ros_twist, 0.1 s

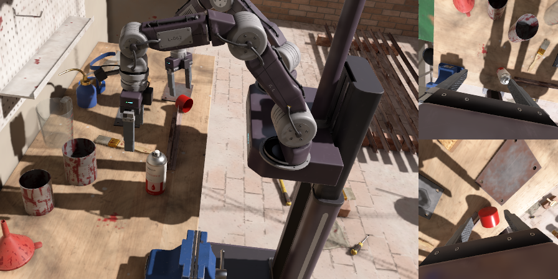R 409 -365 969, -14 11 -98, -60 -80 0, 84. L 479 244 1179, 0 0 -100, 0 -100 0, 110. Camera 304 1121 1846, -2 -80 -60, -99 -6 11

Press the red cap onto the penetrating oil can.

right_twist: {linear: {x: -0.018, y: 0.024, z: -0.109}, angular: {x: 0.00, y: 0.00, z: 0.00}}
right_gripper: {position: 0.084}
left_twist: {linear: {x: 0.000, y: 0.000, z: 0.000}, angular: {x: 0.00, y: 0.00, z: 0.00}}
left_gripper: {position: 0.110}
